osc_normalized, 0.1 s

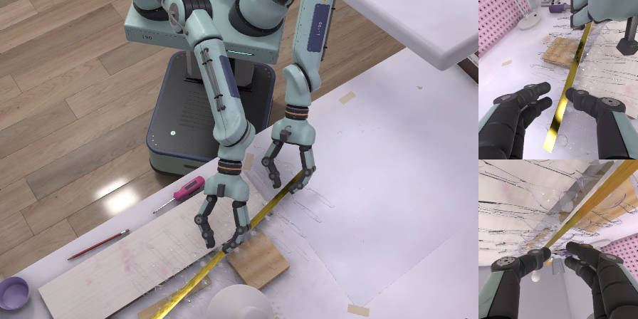R 887 206 96, 81 4 -59, 12 96 23, 25, tips 0 -25 177, 15 23 178, -15 23 178. L 691 345 98, 72 3 -70, -16 -97 -21, 25, tips 0 25 177, 15 -23 178, -15 -23 178. Camera 1423 309 1510, -48 -6 -87, -18 98 3

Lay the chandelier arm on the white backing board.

[-0.041, 0.043, -0.004, -0.001, 0.033, 0.017, 0.56, 0.000, 0.000, 0.000, 0.000, 0.000, 0.000, 0.000, 0.000, 0.000, -0.052, 0.033, -0.001, 0.000, -0.001, 0.016, 0.55, 0.000, 0.000, 0.000, 0.000, 0.000, 0.000, 0.000, 0.000, 0.000]
